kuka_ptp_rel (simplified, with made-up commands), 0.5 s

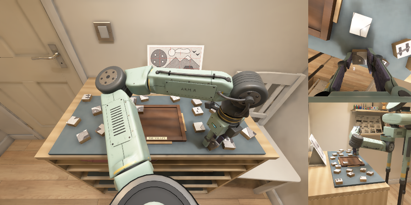R joints -26 100 70 133 -111 -97 47, 463 -220 40, 0 0 -100, 38 -93 0, 39. Torso joints 595. Base. Head 0 45. Camera 238 0 467, 71 0 -70, 0 -100 0

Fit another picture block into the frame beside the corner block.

PTP_REL {A1 -0.28, A2 2.41, A3 -3.14, A4 -1.76, A5 -3.72, A6 -1.09, A7 0.28}
GRIP(31.1)
